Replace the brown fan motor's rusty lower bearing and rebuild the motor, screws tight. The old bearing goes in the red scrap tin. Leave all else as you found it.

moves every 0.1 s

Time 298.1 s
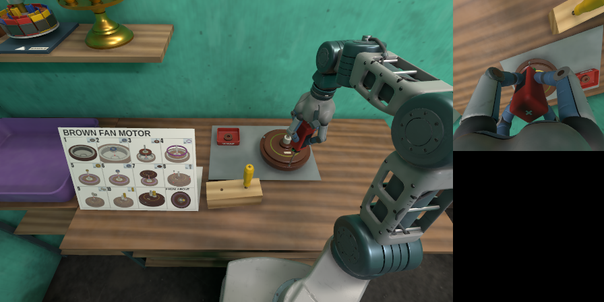C551 R562629371498600500456499590034t500475656i528500656m500528656r474500657e572551300 E509551

hold
hold
hold
R499502500500500498500
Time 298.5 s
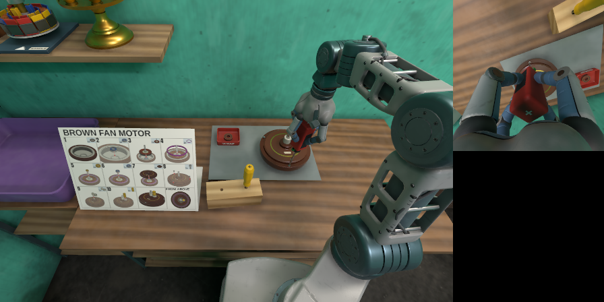C551 R562629371498600500457499590034t500475656i527500656m500528656r474500657e572551300 E509551

R496500500500499498500
R494495500500498498500
R494490501500498498500
R493482507
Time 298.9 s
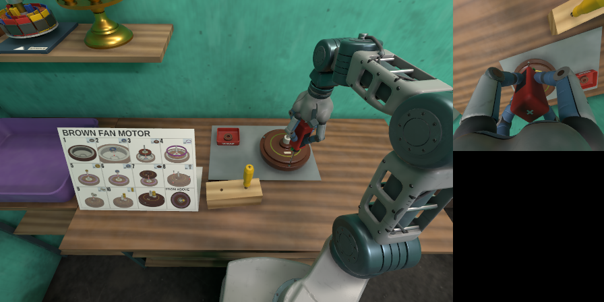C551 R560627371499600500454500589034t500475656i528500656m500528656r474500657e571551300 E509551

R490479514
R484485528
R478492539500501499500
R474496546500502500500
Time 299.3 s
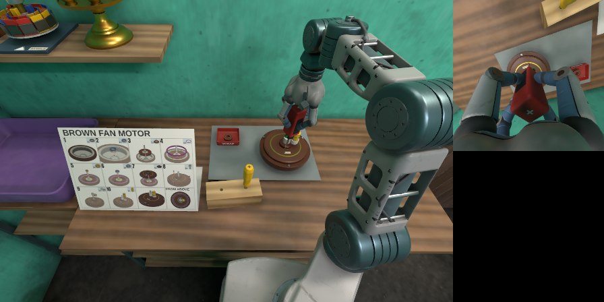C551 R553621382500600500455500589034t500475656i528500656m500528656r474500657e565553311 E509551

R472496548500502500500
R475496545501502500500
R478496539501502500500
R484498528
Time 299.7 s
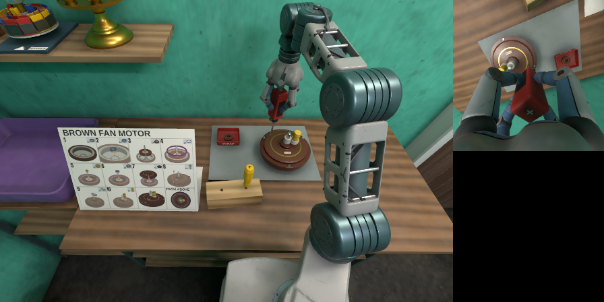C551 R543619400500600499457501590034t500475656i528500656m500528656r474500657e555562330 E509551

R489501519501501500500e482509519
R494504511e490505509
R496506505e498505504
R500504502e502503501
